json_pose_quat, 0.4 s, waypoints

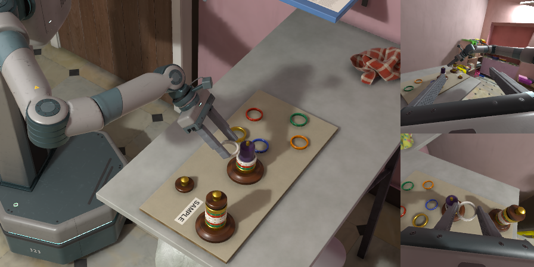R 755 -319 160, 67 -7 -73, -9 -100 1, 57. L 498 147 318, 21 -98 -7, -92 -22 32, 128. Camera 988 -1554 1510, -17 67 -72, 97 26 1
{"right": {"position": [0.755, -0.319, 0.160], "rotation": [0.020, 0.931, -0.040, 0.364], "gripper": 0.057}, "left": {"position": [0.498, 0.147, 0.318], "rotation": [0.510, 0.636, -0.360, 0.453], "gripper": 0.128}}

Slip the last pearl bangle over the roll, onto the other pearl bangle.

{"right": {"position": [0.799, -0.269, 0.160], "rotation": [0.019, 0.929, -0.037, 0.367], "gripper": 0.053}, "left": {"position": [0.499, 0.147, 0.318], "rotation": [0.510, 0.636, -0.361, 0.454]}}
